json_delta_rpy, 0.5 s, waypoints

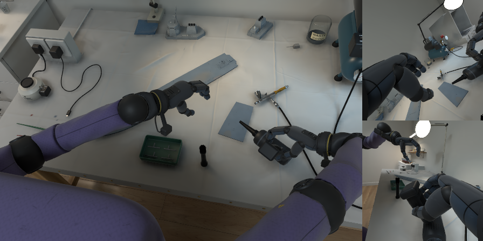R 523 -403 124, -23 63 -75, 69 64 33, 36, tips 18 14 106, 26 66 106, 7 66 106. L 577 -177 225, 31 -37 -87, -73 49 -47, 44, tips 16 -10 105, 26 -70 106, 7 -70 106. Camera 93 -313 896, 52 21 -83, 22 -97 -11

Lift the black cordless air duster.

{"right": {"position": {"x": -5.2, "y": 74.1, "z": 64.2}, "rotation": {"roll": 5.0, "pitch": 7.5, "yaw": 0.4}, "grip": 0.26, "thumb": {"thumb_x": 3.1, "thumb_y": 38.1, "thumb_z": -14.4}, "index": {"index_x": 0.0, "index_y": -26.2, "index_z": -10.1}, "middle": {"middle_x": 0.0, "middle_y": -14.4, "middle_z": -4.1}}, "left": {"position": {"x": -0.2, "y": 0.1, "z": 0.1}, "thumb": {"thumb_x": 0.1, "thumb_y": 0.3, "thumb_z": 0.0}, "index": {"index_x": 0.0, "index_y": -0.2, "index_z": 0.0}, "middle": {"middle_x": 0.0, "middle_y": -0.2, "middle_z": 0.0}}}
